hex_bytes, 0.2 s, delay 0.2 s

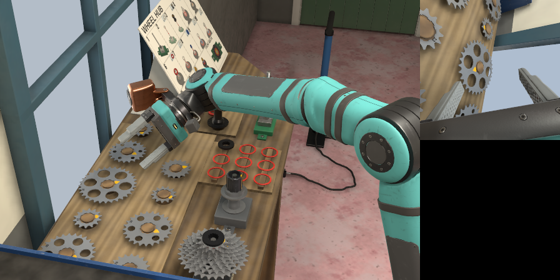R -174 813 1127, -75 46 -47, -39 -89 -25, 93. Base. Camera 896, 0 57 82, 100 0 0

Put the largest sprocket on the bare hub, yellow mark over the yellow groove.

800800800800800800279800800800
